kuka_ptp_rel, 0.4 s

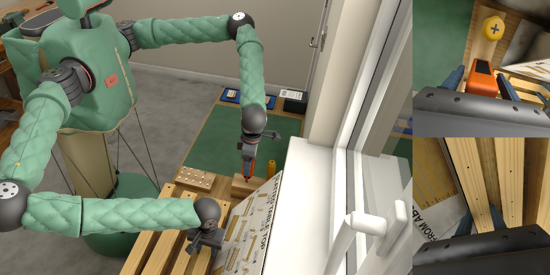R joints 98 68 -115 104 -92 71 -55, 718 -494 35, 0 0 -100, -100 0 0, 37. L joints 102 8 -107 86 102 -76 79, 778 -184 166, 0 1 -100, 7 -100 -1, 73. Torso joints 604. Base. Camera 904 -1049 1009, -24 73 -64, 95 32 0

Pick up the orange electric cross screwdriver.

R: PTP_REL {A1 -0.03, A2 -0.06, A3 0.02, A4 -0.11, A5 0.09, A6 0.03, A7 0.15}
R: GRIP(0.3)
L: PTP_REL {A1 -0.61, A2 -0.06, A3 -0.21, A4 -0.17, A5 -0.47, A6 0.24, A7 -0.01}
L: GRIP(33.0)
